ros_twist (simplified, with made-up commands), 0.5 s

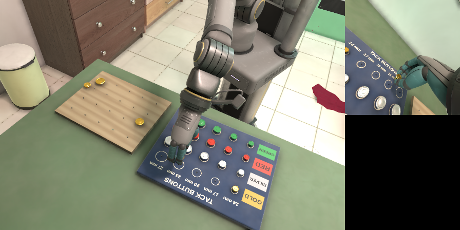R 617 275 67, 4 1 -100, 96 29 4, 11, tips 13 28 105, 20 53 105, 6 51 106. Base. Camera 863 470 553, -48 -45 -75, -74 66 7

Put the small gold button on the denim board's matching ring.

twist: {linear: {x: -0.061, y: 0.121, z: -0.034}, angular: {x: 0.00, y: 0.00, z: 0.27}}
gripper: {position: 0.000}
thumb: {thumb_x: 0.000, thumb_y: 0.000, thumb_z: 0.000}
index: {index_x: 0.000, index_y: 0.000, index_z: 0.000}
middle: {middle_x: 0.000, middle_y: 0.000, middle_z: 0.000}
cmd_vel: {linear: {x: 0.000, y: 0.000}, angular: {z: 0.000}}
